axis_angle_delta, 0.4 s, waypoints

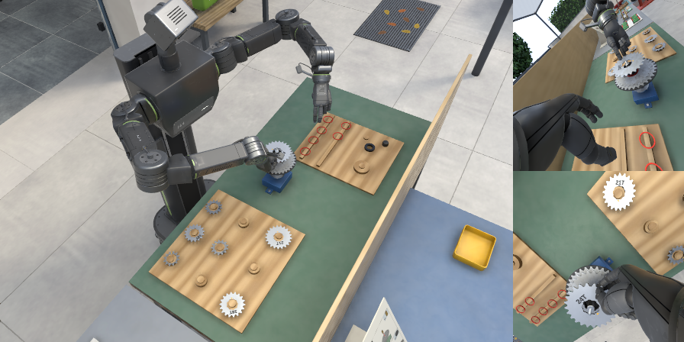R 458 70 189, -21 92 -34, 5 -34 -94, 0, tips 17 55 93, 17 61 106, 3 63 105, -8 27 57, -17 28 51. L 454 297 212, 0 0 -100, -66 75 0, 49, tips 13 -8 104, 20 -70 106, 5 -70 105, -9 -33 56, -18 -33 50. Base. Camera 1067 -626 1259, -45 44 -78, 74 67 -4

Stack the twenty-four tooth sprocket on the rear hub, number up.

right position: -0.2 0.1 -0.7; rotation: 0.42 0.91 0.00 0.7; thumb: 0.1 0.4 -0.3; index: 0.0 -0.7 -0.1; middle: 0.0 -0.1 0.0; ring: 0.0 0.0 0.1; little: 0.1 0.0 0.0
left position: 0.0 0.0 0.0; rotation: 1.00 -0.09 0.00 0.1; gripper: 4.9; thumb: 0.0 0.0 0.0; index: 0.0 0.0 0.0; middle: 0.0 0.0 0.0; ring: 0.0 0.0 0.0; little: 0.0 0.0 0.0
